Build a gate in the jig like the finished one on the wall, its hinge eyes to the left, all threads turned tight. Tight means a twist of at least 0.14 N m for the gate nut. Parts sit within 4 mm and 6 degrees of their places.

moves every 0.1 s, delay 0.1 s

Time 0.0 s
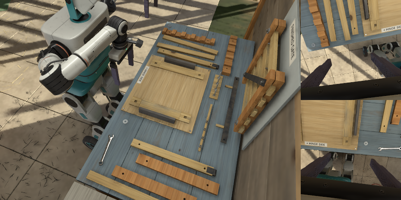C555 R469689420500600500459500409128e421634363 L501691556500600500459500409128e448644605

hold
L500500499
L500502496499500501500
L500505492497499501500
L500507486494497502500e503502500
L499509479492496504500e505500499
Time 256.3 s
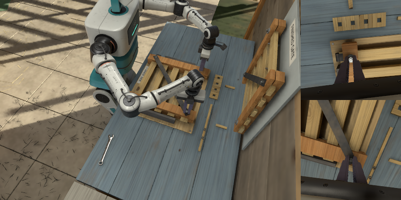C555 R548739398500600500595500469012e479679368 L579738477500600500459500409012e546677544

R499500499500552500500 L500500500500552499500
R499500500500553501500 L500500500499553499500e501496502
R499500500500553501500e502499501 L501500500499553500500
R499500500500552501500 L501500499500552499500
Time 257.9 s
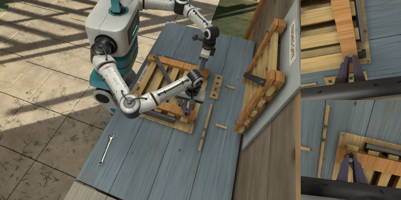C555 R548739398500600499406501535012e479682368 L579739477500600501545499589012e546674544

hold
R500500500500500500500 L500500500
hold
R500500501500500500510 L500500500500500500510
R500500501500500500509 L500500500500500500509
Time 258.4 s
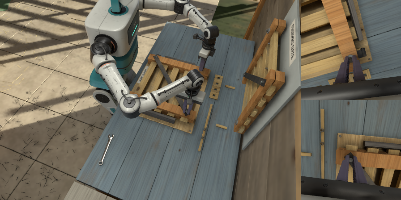C555 R548739398500600499409500541012e479682368 L579739477500600500551500586012e546673544

hold
hold
R500500499501499500500 L500500500500499500500
R500500499500484500500 L500500500500484500500
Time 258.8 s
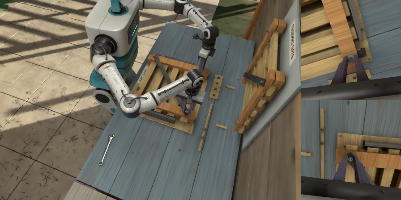C555 R548739398500600499409501541021e480682369 L579739477500600500551500586021e546673544

R500500500500463500500 L500500500500462500500
R500500500500451501500 L500500500500451500500
R500500500500448500500 L500500500500448500500
R500500500500447500500e500495499 L500500500500447500500
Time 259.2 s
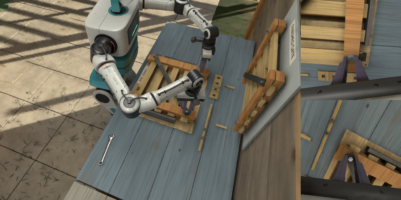C555 R548739398500600500400500495021e480682368 L579739477500600500506500600021e546674544

R500500500500447500500 L500500500500448500500
R500500499500448500500 L500500500500448501500e500499499
R500500500500448500500 L500500500500447501500
R500500500499448500500 L500500500500447500500
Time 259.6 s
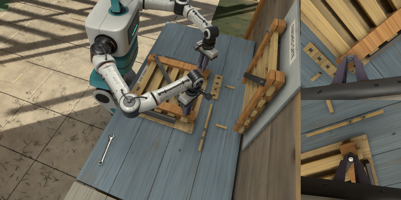C555 R548739398500600500435500424021e479680368 L579739477500600500432500573021e546675544

R500500500499447500500 L500501500500448500500
R500500500500447500500 L501500500500448500500e500501500
R500500500500448500500 L500500500501448500500
R500500500500448500500 L500500500500448500500
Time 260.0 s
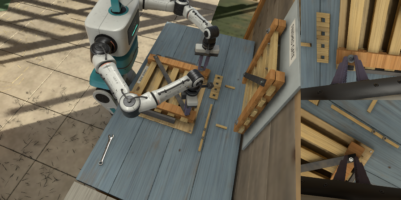C555 R548739398500600500510500400021e479680368 L579739477500600499400500501021e546676544

R500500500500448500500e500495499 L500500500500447501500e500499499
R500500500500448500500 L500500501500447501500
R500499499499447500500 L500499500500448500500
R500500500499447500500 L500500500500448500500
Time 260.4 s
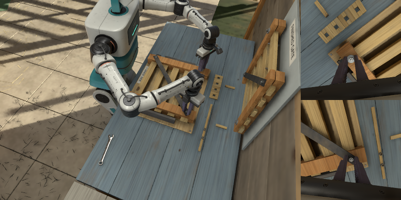C555 R548739398500600500578500438021e479679368 L579739477500600500430500429021e546676544

R500500501500448500500 L499500500500448500500
R500500500500448500500 L499501500500448500500e500502500
R500500499500448500500 L500500499500447500500
R500500500500447500500e499495499 L501500500500447501500
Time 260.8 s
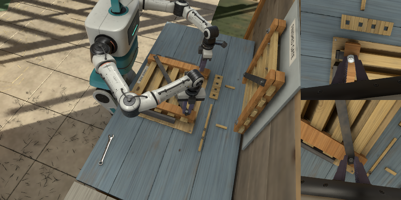C555 R548739398500600500599500513021e479679368 L579739477500600500502500400021e546678544

R500500500500447500500 L500500500500448501500
R500500500500448500500 L500500500500448500500e500501500
R500500500500448500500 L500500500500448500500
R500500500500448500500 L500500500500448500500
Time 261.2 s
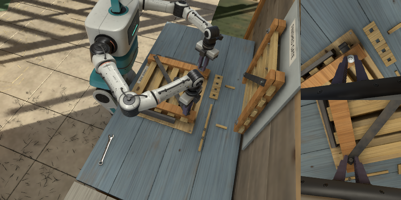C555 R548739398500600500559500581021e479677368 L579739477500600500574500433021e546679543

R500500500500448500500 L500500500500448500500e500501500
R500500500500463500500 L500500500500463500500
R500500500500485500500 L500500500500485500500
hold
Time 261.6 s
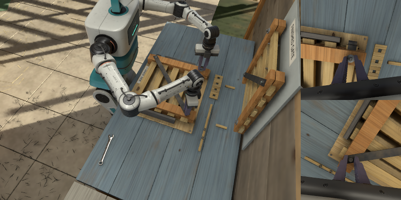C555 R548739398500600500492500600021e479677368 L579738477500600500600500497021e546679544

L500500500
R500500500500501500479 L500500500500500500479
hold
R500500500500500500500
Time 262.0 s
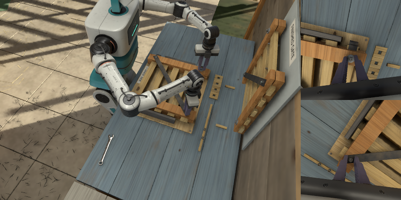C555 R548739398500600500490500600021e479677368 L579739477500600500600500500021e545679543

hold
hold
hold
L500500500500501500500
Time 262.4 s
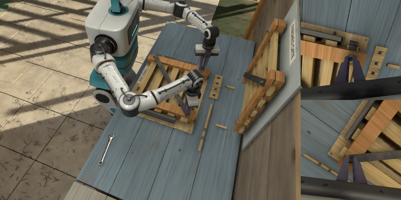C555 R548739398500600500490500600012e479677368 L579739477500600500600500500012e545679543

R500500500500516500500 L500500500500516500500
R500500500500537500500 L500500500500537500500
R500500500500548500500e500499500 L500500500500548500500
R500500500500551500500 L500500500500551500500
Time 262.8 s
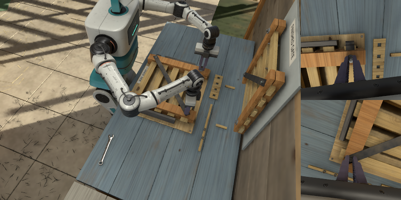C555 R548739398500600500526500596012e479678368 L579739477500600500593500463012e545679543

R500500500500551500500 L500500500500552500500
R500500500500551500500 L500500500500552500500e500496502
R500500500500552500500 L500500500500551500500
R500500500500552500500e500500500 L500500500500551500500
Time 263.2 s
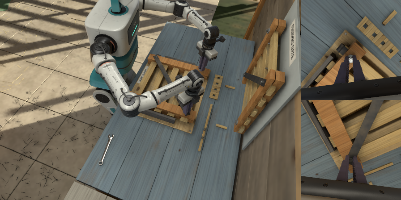C555 R548739398500600500587500549012e479678368 L579739477500600500539500408012e546678544

R500500500500551500500 L500500500500552500500
R500500500500551500500 L500500500500552499500
R500500499500551501500 L500500500500551499500
R499500500500551501500e501499500 L501500500500551500500e500495500
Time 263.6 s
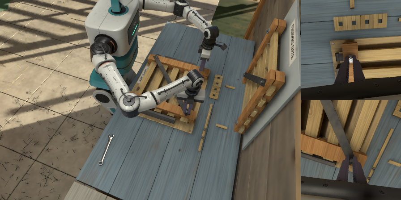C555 R548739398501600500596499473012e479679368 L579739477500600500462500408012e546677544

R499500500500552500500 L501500500500552500500
R499500500500552500500 L500500500500552499500
R499500500500551501500 L500500500499551499500
R499500500500551501500 L501500500499551500500
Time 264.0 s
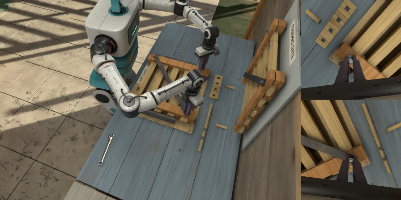C555 R548739398501600500548499412012e479679368 L579739477500600500407500462012e546676544

R499500500500551500500e500499500 L501500499500552500500e500495499
R499500500500552500500 L500500499500552499500
R499500501501552500500 L500500499499551499500
R498500501501551500500 L500500500499551499500
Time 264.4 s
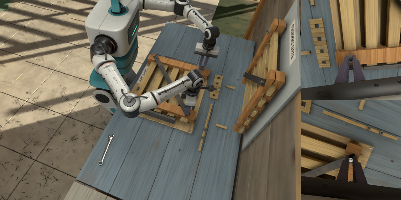C555 R548739398500600499472500404012e479680368 L579739477499600501408499539012e546675544

R498500501501551500500 L500500499499552499500
R498500501501552501500e500500500 L500500499499552500500e500497501
R498500501501552501500 L500500499499552500500
R499500501501551500500 L500500499499552500500
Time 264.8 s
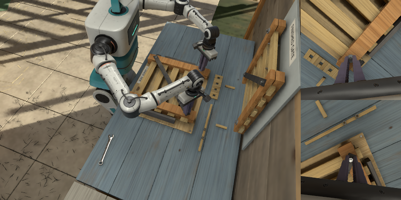C555 R548739397500600499412500452012e479681368 L579739477499600500463499593012e546675544

R499501502501552500500 L500500500499552499500
R499501502501552500500 L500500500499552499500e501496502
R499501502501543500500 L500500499500543500500
R499501501501530500500e500499500 L500500499500530500500
